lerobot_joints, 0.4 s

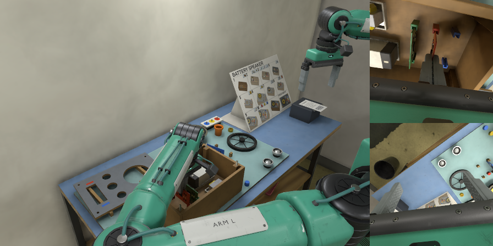R joints 123 24 -93 97 -58 96 -105, 500 -41 352, 0 0 -100, 0 100 0, 110. L joints 99 90 -99 127 83 -87 63, 426 461 97, 11 6 -99, -44 90 0, 1. Torso joints 546. Base. Camera -182 643 716, 82 -26 -51, -30 -95 0
{"right_j1.pos": 123.3, "right_j2.pos": 23.7, "right_j3.pos": -92.9, "right_j4.pos": 97.4, "right_j5.pos": -58.4, "right_j6.pos": 96.4, "right_j7.pos": -105.2, "right_grip.pos": 100, "left_j1.pos": 98.6, "left_j2.pos": 90.2, "left_j3.pos": -98.6, "left_j4.pos": 126.6, "left_j5.pos": 83.1, "left_j6.pos": -86.7, "left_j7.pos": 62.9, "left_grip.pos": 0, "t1.pos": 545.7, "forward.pos": 0.0, "left.pos": 0.0, "turn_left.pos": 0.0}

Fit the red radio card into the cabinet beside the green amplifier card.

{"right_j1.pos": 123.3, "right_j2.pos": 23.7, "right_j3.pos": -92.9, "right_j4.pos": 97.5, "right_j5.pos": -58.3, "right_j6.pos": 96.4, "right_j7.pos": -105.2, "right_grip.pos": 100, "left_j1.pos": 98.3, "left_j2.pos": 89.5, "left_j3.pos": -98.7, "left_j4.pos": 125.4, "left_j5.pos": 84.3, "left_j6.pos": -87.1, "left_j7.pos": 62.2, "left_grip.pos": 0, "t1.pos": 545.7, "forward.pos": 0.0, "left.pos": 0.0, "turn_left.pos": 0.0}
